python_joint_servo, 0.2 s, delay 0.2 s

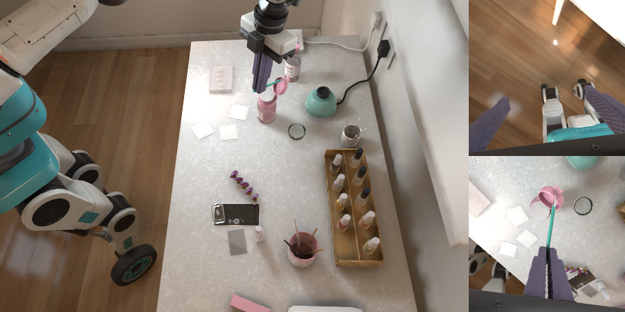R joints 103 -2 126 48 50 83 -33, 551 -406 942, -19 1 -98, -5 -100 0, 5. L joints 108 37 -76 121 115 -103 88, 322 125 1113, 0 0 -100, 0 -100 0, 128. Torso joints 386. Camera 149 -819 1602, 29 41 -87, 73 -68 -8
right.servo_j([1.794, -0.034, 2.200, 0.836, 0.865, 1.451, -0.570])
right.gripper.move(0.005)
left.servo_j([1.880, 0.653, -1.325, 2.107, 2.015, -1.803, 1.538])
left.gripper.move(0.128)
torso.move(0.386)

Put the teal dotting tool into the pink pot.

right.servo_j([1.901, -0.116, 2.185, 1.103, 0.824, 1.396, -0.806])
right.gripper.move(0.000)
left.servo_j([1.880, 0.652, -1.325, 2.106, 2.015, -1.803, 1.538])
